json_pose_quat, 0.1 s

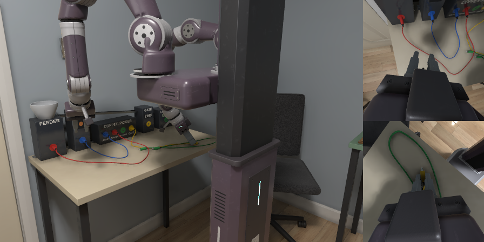R 277 -213 18, -35 -43 -83, -78 63 0, 11. L 395 274 164, 54 -19 -82, -33 -94 0, 27. Base. Camera -561 684 455, 69 -68 -26, -70 -71 0
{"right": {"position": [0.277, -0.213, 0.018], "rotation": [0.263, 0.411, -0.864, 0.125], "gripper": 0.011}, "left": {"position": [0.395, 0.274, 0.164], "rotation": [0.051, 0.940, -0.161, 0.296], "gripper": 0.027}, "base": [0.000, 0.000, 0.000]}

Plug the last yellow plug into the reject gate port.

{"right": {"position": [0.276, -0.214, 0.046], "rotation": [0.259, 0.450, -0.844, 0.132], "gripper": 0.000}}
